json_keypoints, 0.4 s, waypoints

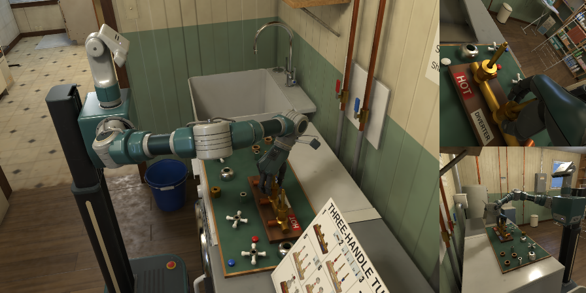R 547 -234 100, 0 0 -100, -83 -55 0, 38, tips 14 20 124, 24 73 125, 6 72 125, -10 41 58, -22 40 52. Base. Camera 296 -1163 903, 8 83 -55, 99 -13 -6
{"arm": {"points": [547.6, -234.9, 220.5, 571.4, -218.4, 100.5, 523.2, -250.4, 100.5], "thumb": [14.0, 19.9, 124.3], "index": [23.7, 73.0, 124.9], "middle": [6.1, 72.4, 125.0], "ring": [-9.9, 40.6, 57.6], "little": [-21.9, 40.4, 52.1]}, "base": [0.0, 0.0, 0.000]}

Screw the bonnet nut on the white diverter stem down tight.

{"arm": {"points": [547.6, -234.4, 221.0, 548.4, -202.7, 101.1, 545.6, -265.2, 100.9], "thumb": [14.2, 17.3, 124.3], "index": [23.6, 75.4, 125.0], "middle": [6.0, 75.6, 125.0], "ring": [-9.9, 40.3, 65.5], "little": [-20.9, 39.4, 57.1]}}
